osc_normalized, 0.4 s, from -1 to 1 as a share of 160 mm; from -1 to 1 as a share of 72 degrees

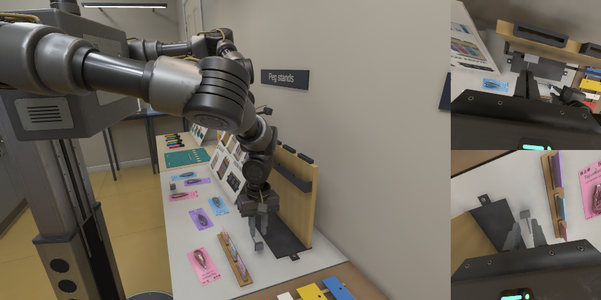R 530 -135 70, 0 0 -100, -98 -21 0, 24. L 561 45 235, 27 6 -96, 28 -96 2, 3. Base. Camera 448 -710 543, 0 94 -34, 100 -2 -5

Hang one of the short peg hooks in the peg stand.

[0.000, 0.000, 0.000, 0.000, 0.000, 0.000, 0.57, 0.001, 0.000, -0.094, 0.000, 0.000, 0.000, 1.00, 0.000, 0.000, 0.000]
